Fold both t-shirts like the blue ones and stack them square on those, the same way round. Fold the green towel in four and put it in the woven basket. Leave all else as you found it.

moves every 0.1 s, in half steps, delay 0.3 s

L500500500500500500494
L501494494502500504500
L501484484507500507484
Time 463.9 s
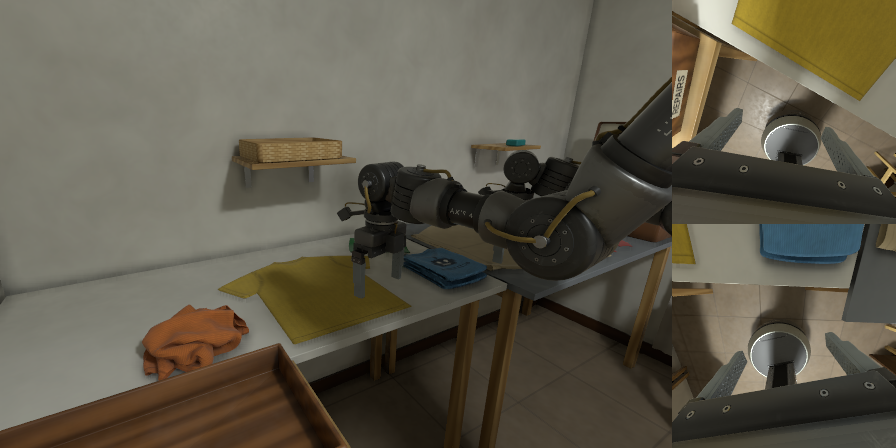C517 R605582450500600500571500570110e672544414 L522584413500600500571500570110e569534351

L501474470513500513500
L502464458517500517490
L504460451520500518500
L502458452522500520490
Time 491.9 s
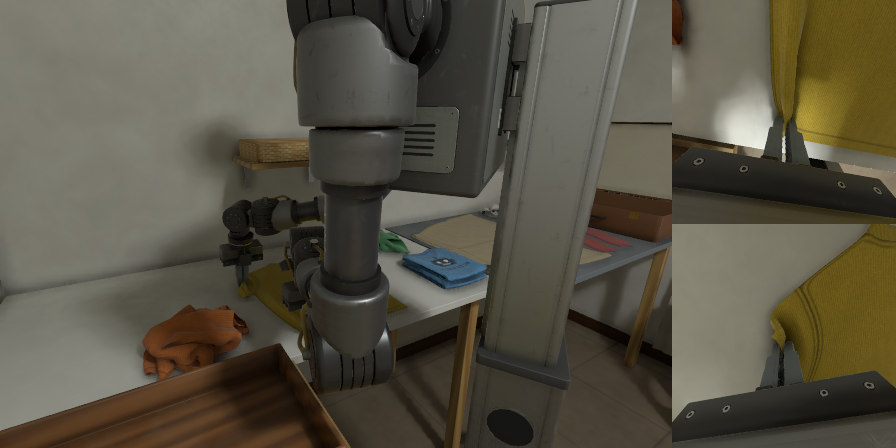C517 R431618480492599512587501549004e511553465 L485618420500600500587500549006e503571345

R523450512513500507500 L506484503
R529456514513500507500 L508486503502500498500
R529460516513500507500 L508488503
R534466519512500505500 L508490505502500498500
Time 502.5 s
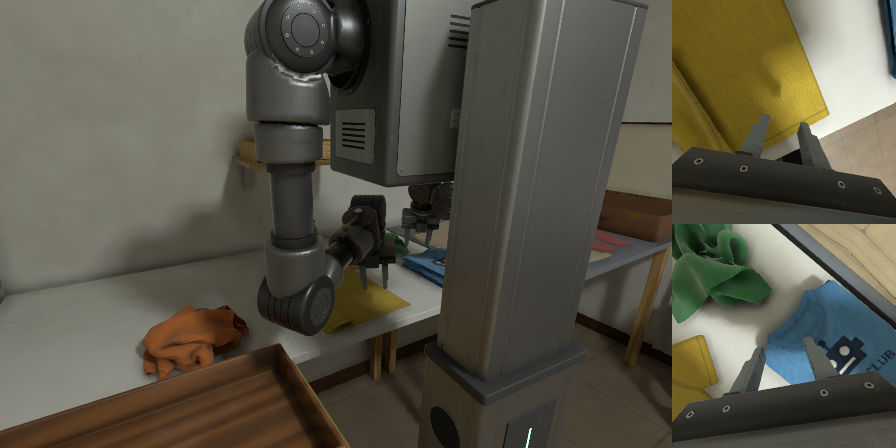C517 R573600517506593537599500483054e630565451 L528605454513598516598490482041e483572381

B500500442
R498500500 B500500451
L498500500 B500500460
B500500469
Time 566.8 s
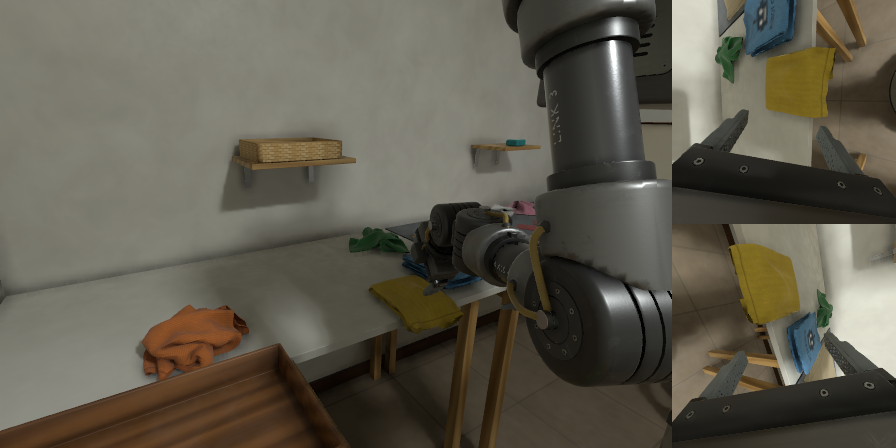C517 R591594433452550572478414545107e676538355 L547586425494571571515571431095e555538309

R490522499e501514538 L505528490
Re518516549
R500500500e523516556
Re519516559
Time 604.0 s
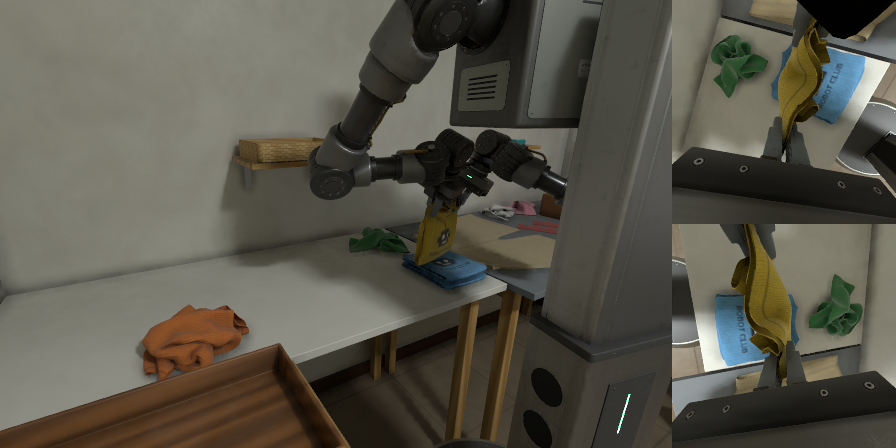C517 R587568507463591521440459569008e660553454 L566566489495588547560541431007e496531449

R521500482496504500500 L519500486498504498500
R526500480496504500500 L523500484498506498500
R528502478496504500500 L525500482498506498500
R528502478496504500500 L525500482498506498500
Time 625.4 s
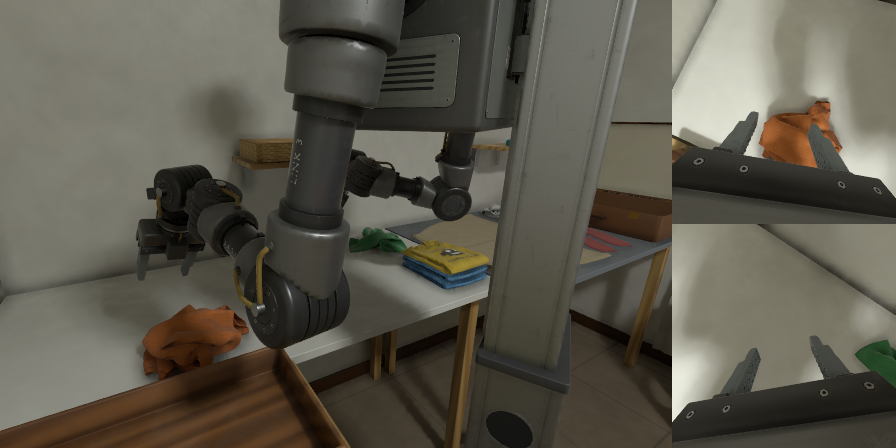C517 R488577501459587528528483594070e576551474 L412577413459587528578517561070e486553346

hold
hold
hold
hold
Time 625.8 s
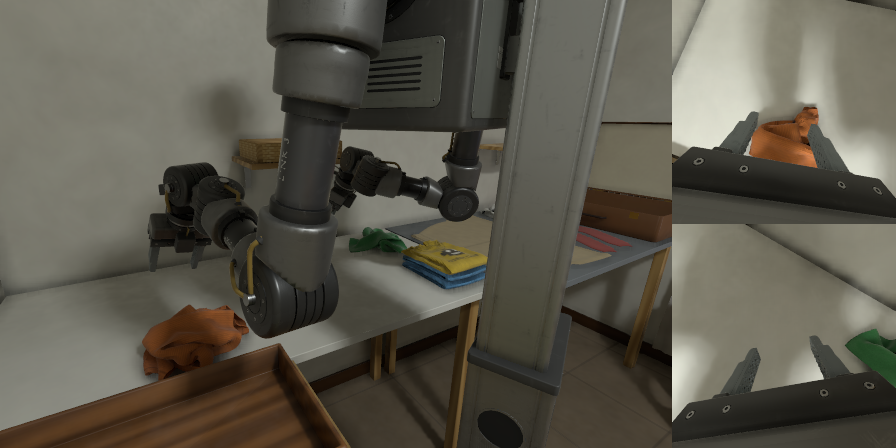C517 R491577504460587529532483593070e577551474 L413577418460587529580517558070e485553348

hold
hold
hold
R492506481498494500500 L508504499498500496500 B500500500
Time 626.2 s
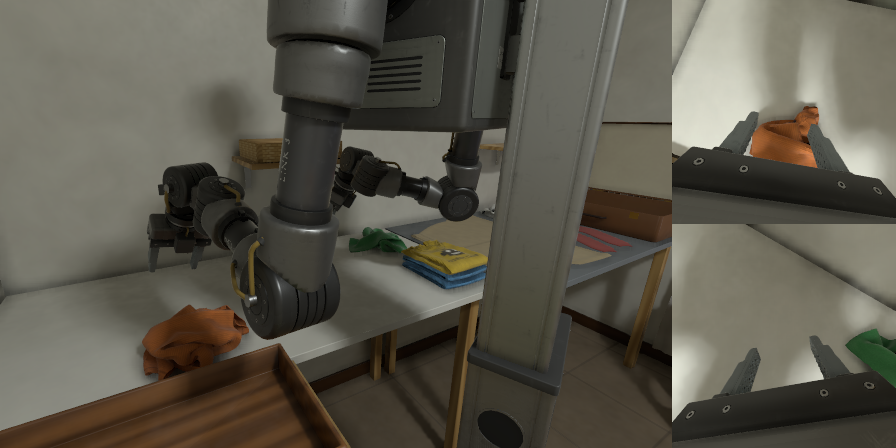C517 R491577504460587530532483593070e577551474 L413577418460587530580517558070e485553348

R485512461494488499497 L518508500497502494497
R474520436492482499500 L528514500495504490500
R467524425492478499500 L536518499495504486500
R467528415490476499500 L540520499493504485500
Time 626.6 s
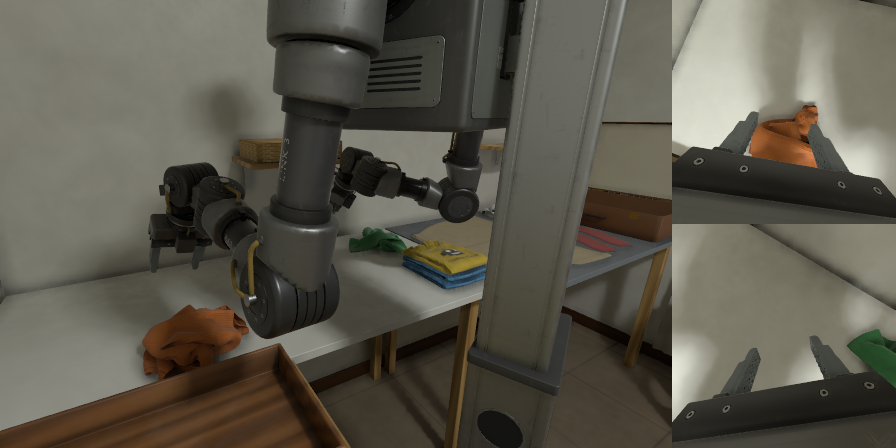C517 R490578500459587526528485595070e576552468 L415577419462588529580516557070e485553348

R467526421490478499500 L538520499493504487500
R480518450494486499500 L524512500
R492508481e506500481
Re520502500 L500500502
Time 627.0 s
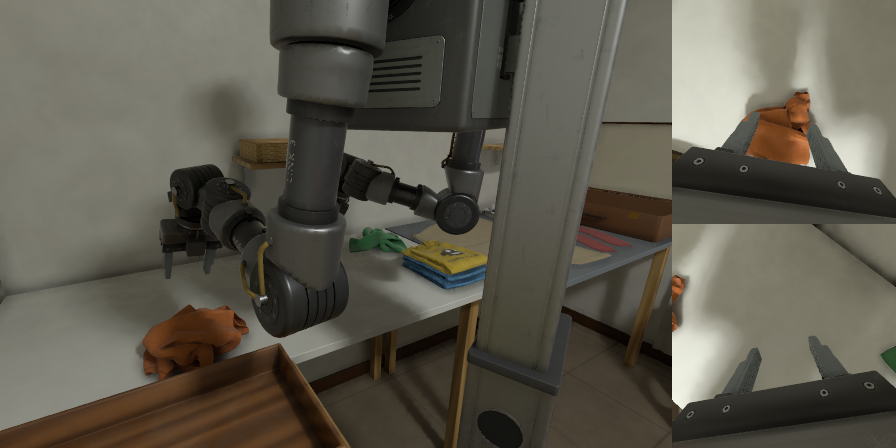C517 R483583484457589513512491599067e568553446 L422581418471592526583511554067e488553350

Re520502494
R500498500
Re513500491
R493502487498496500497e506498477 L504504498500500496497
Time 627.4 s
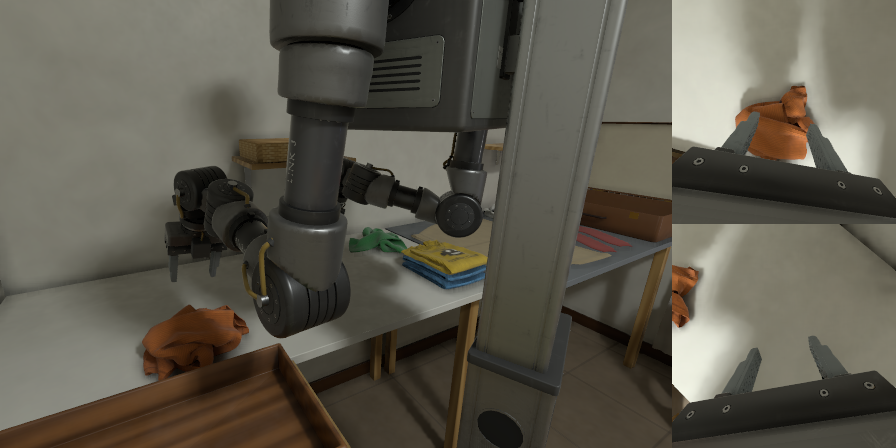C517 R482584482457590512510492599067e571553444 L423582419472593525584511554067e488553349

R482514457494488499500e494496448 L520510500495502492500
R479520440492484499500e483494439 L528514502495502490500
R482512457494488501500e487496461 L518508498496502494500
Re501500488 L506504497
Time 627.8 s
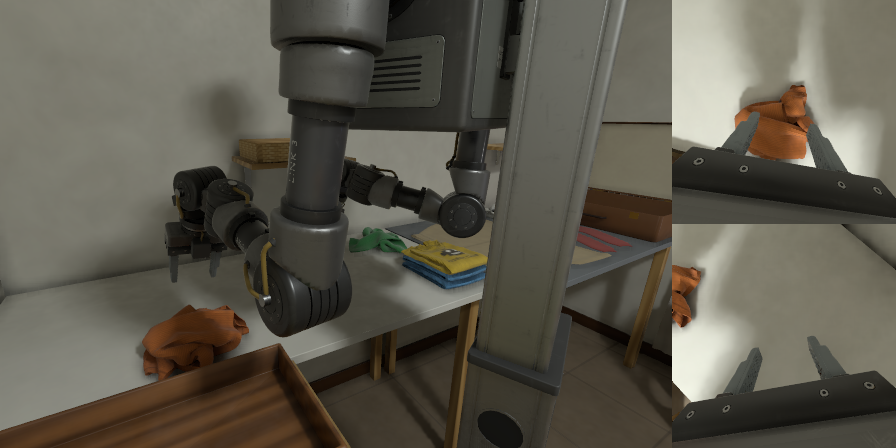C517 R481585479457590508506494600064e571553441 L425583419474593525584509553066e489553350

hold
hold
Re500500502
hold
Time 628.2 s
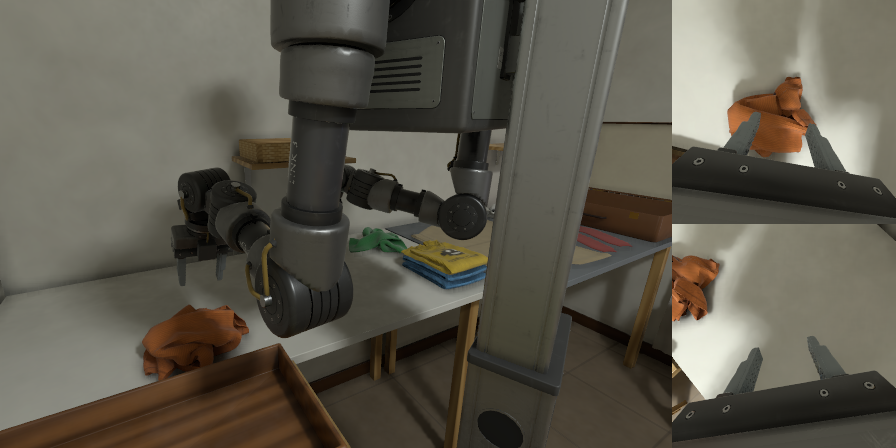C517 R478587473457590504501496600064e570553437 L427584418477595523585508553064e489553350

Re497500510
hold
Re489500513
Re485500511
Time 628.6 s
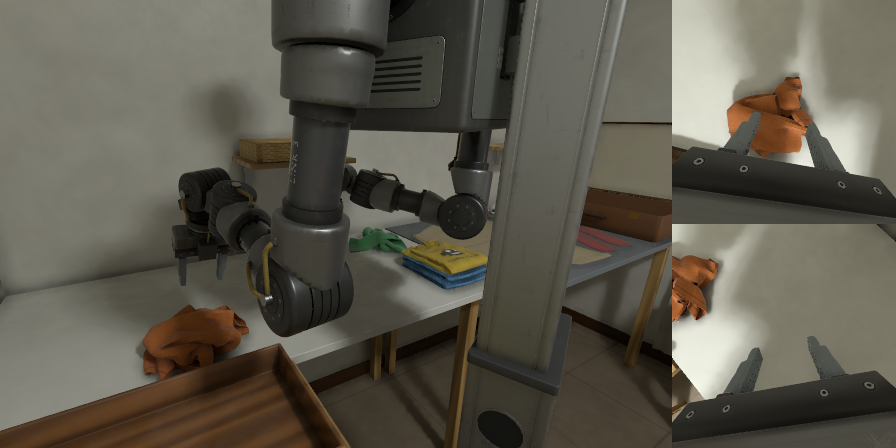C517 R478587473457590504501496600064e570553438 L427584418477595523585508553064e489553350

R497500494498498500500e483500513 L502500500500500498500
R485510465494490499500e478498498 L514506499497502494500
R472522434490482499497e475496486 L530514499495504488497
R465528417488476499500e471498488 L540520501493504487500
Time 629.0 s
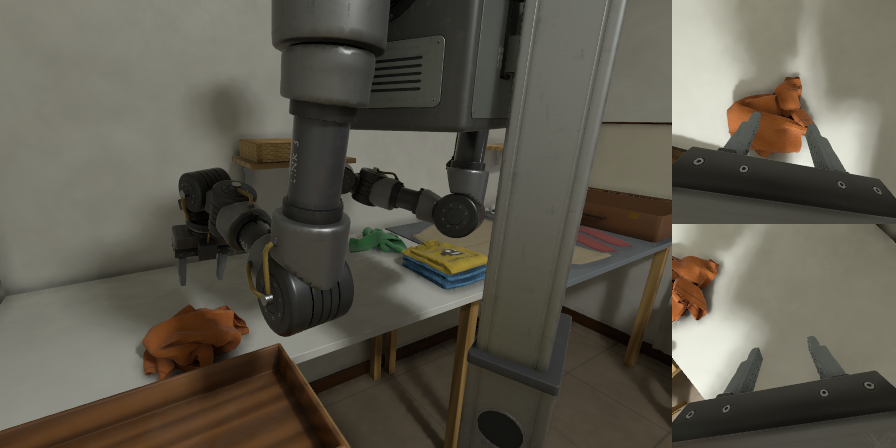C517 R478587473457590504501496600064e569553441 L427584418477595523585508553064e489553350

R467526419490476499500e472498502 L538520501493504487500
R472522432492480499500e475498510 L530516499495504488500
R480516454494486499500e479498512 L520512500497502492500
R492508477496492498500e487498507 L512506501498500496500
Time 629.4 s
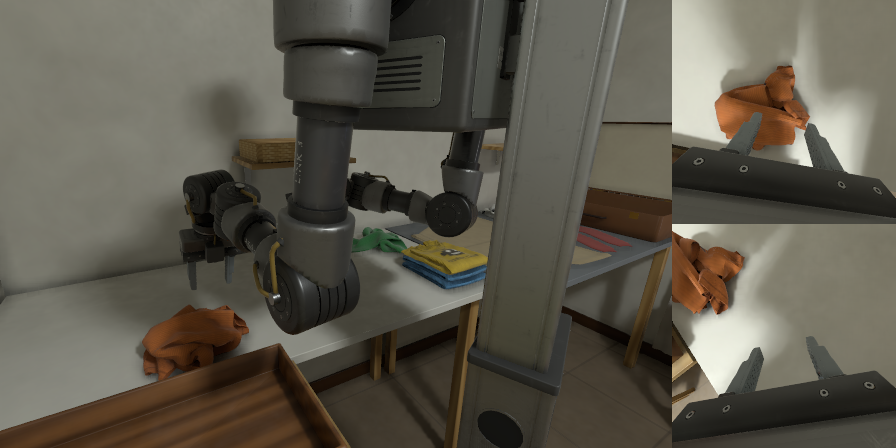C517 R472592458458590492487503599061e564552441 L434587418486597520586503550061e492553352

R497502492
R500500498
hold
hold
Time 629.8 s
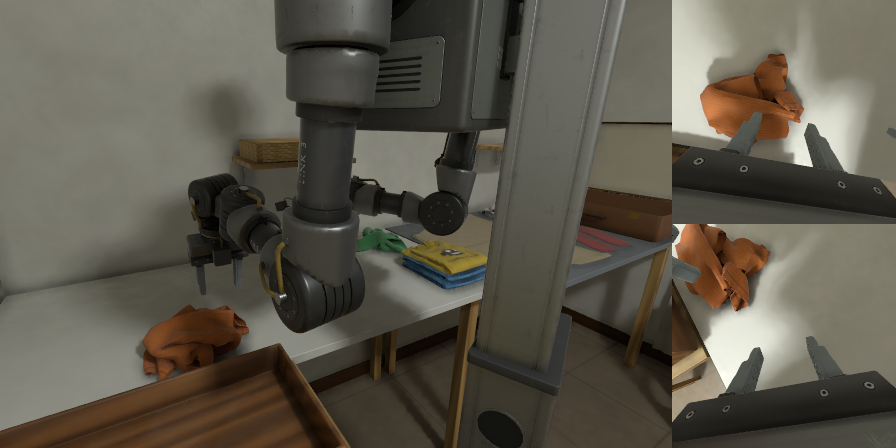C517 R470594452460590486480506598061e561552443 L437589419490598518587500549061e493553353

R504498502500500502500 L500500500500508500500
R510496503500500502503 L500500500498516500497
R516494503500500504500 L502500500496526502500
R518492502498500504500e509500487 L502500500494532504500
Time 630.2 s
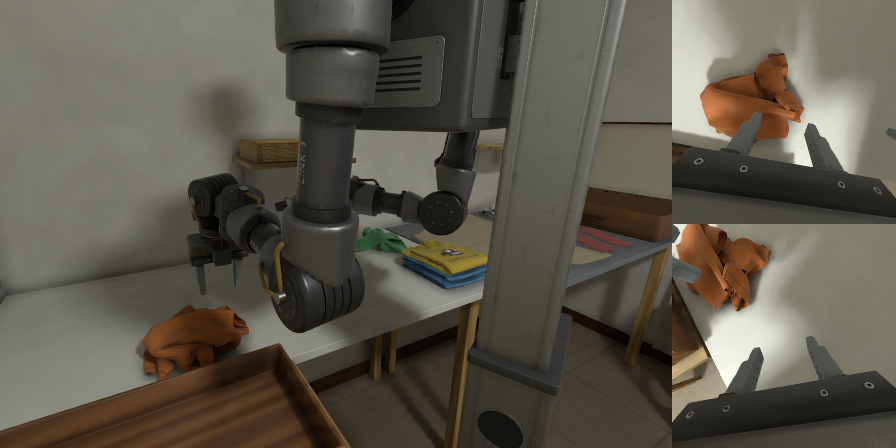C517 R470594452459590486480506598061e561552442 L437589419490598518588500548061e493553353

R520494502498498504500e509500489 L502500500494536504500
R518494504500498504500e507500491 L502502500496536502497
R518492504500500504500e509500493 L502502502496536502500
R520492504500500504503e507500493 L504504502494534503500
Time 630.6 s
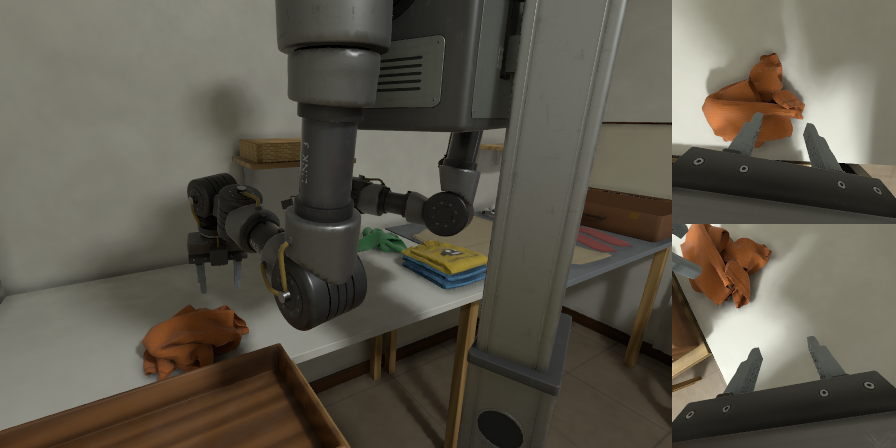C517 R474592453457589485480506598064e563552440 L437589418491598517596504528058e494553354

R520492502e510500495 L502502500494536504500
R520494502498500504500e510500499 L502504500496536504497
R520494504498500504500e512502503 L502504500496536504500
R520494504500500504503e512502505 L502506502494534503500
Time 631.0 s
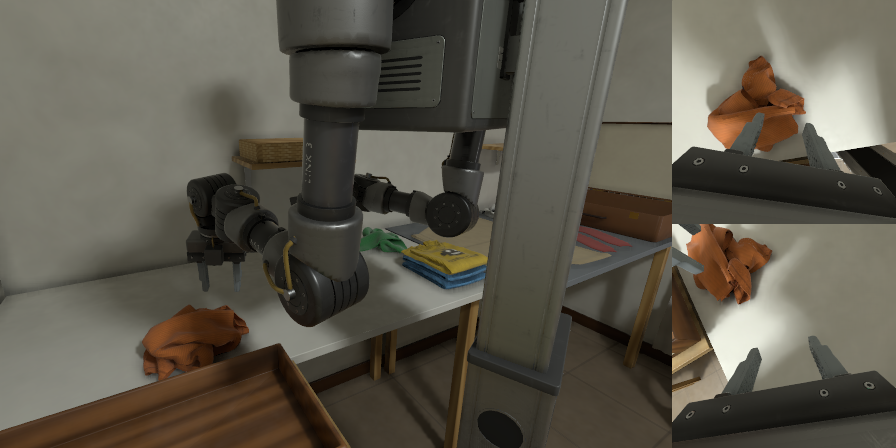C517 R478591453455588486479505598067e566552439 L438590419494599515600506503055e495553356

R520494504500498504500e515502509 L502506502494534503500
R520494502e517502513 L502506502494534503497
R520494504500500504500e522502518 L502508500496536504500
R518492502498500504504e524504520 L502508502496536504500
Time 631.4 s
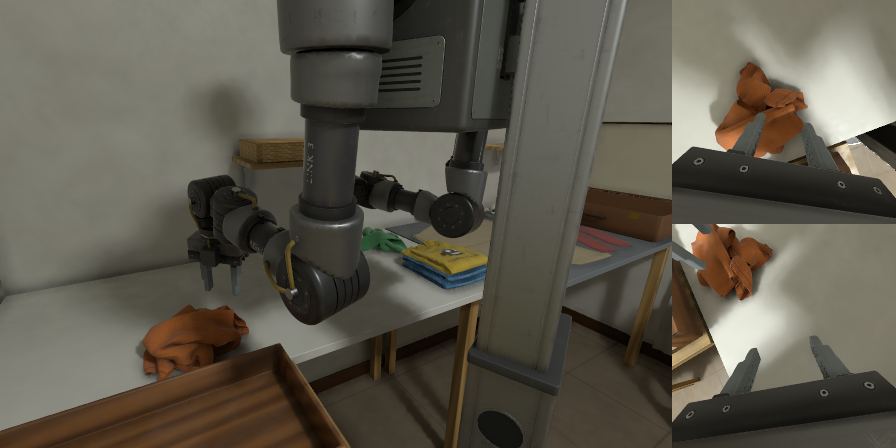C517 R482589454452586485479505598070e568553440 L438591419495599513597508478052e495553358

R520492502498500504500e526504520 L504508500496536502500
R518492504498498504500e526502522 L502508502494534503500
R520494504500498504500e532502521 L502512500494534504500
R518492504500500504503e532500521 L500512500494536504496
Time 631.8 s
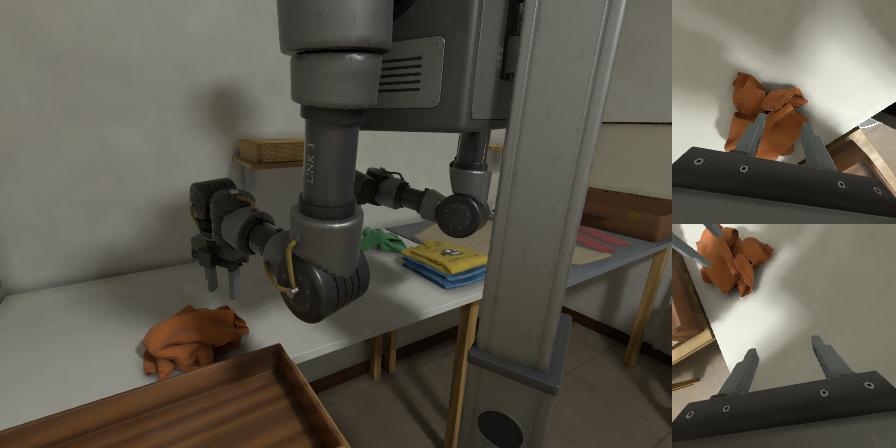C517 R486588455449585485478505598074e573553443 L439592419496599512588509454049e495553359

R520492502500500504500e534500519 L502512500496536502500
R520492502498500504500e534500519 L502514502496534502500
R520492504498500504500e534498519 L502524502496526502500
R520492504500498504503e536498519 L500534502498518502500
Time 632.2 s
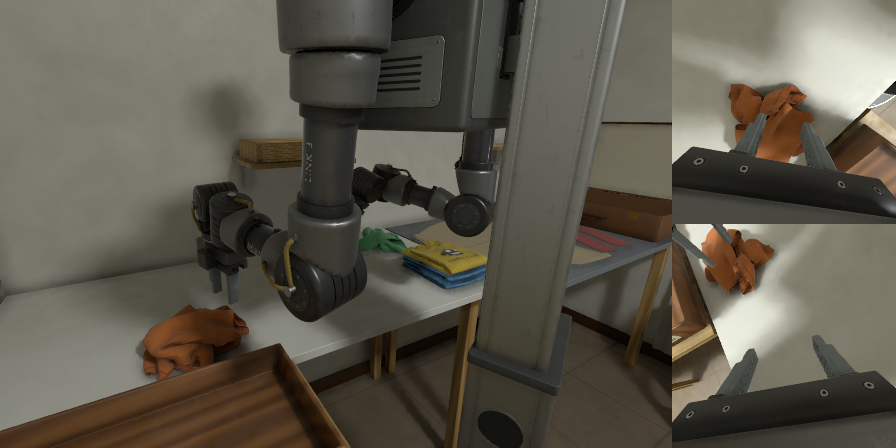C517 R490586456447584485478504597077e580553447 L439595419496600509574509433045e494553359

R520492502500498504500e536498519 L500548502
R518494502500500504500e536496519 L502554500
R514494505498500504500e532496517 L502548500
R510496503e523496516 L500534500
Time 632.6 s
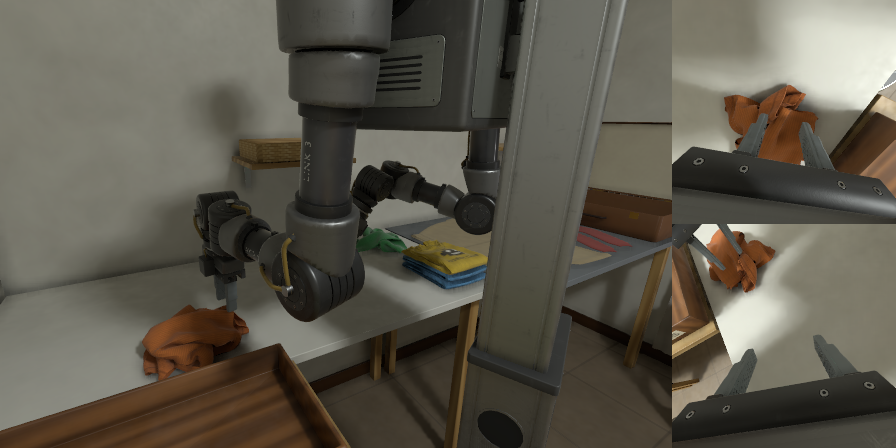C517 R494585456445582484477503597080e587553451 L439602420496600508563508423045e493553358

R506498501e515498511 L500516500
Re506500503
L500500500
hold
